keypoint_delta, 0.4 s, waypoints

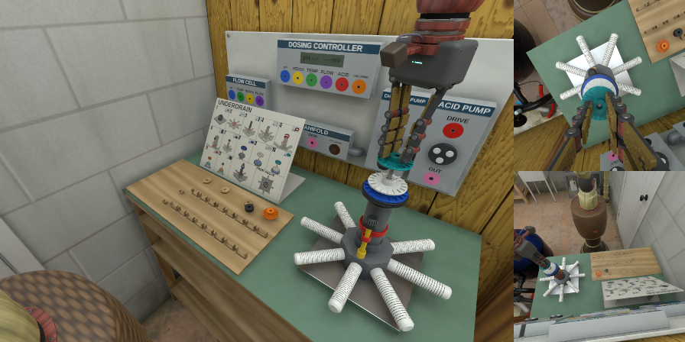R 253 224 391, 0 100 0, -46 0 89, 21. Base. Camera 571, -2 56 83, 100 3 0

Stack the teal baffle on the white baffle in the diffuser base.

R500510499496501507503501494 B500500500
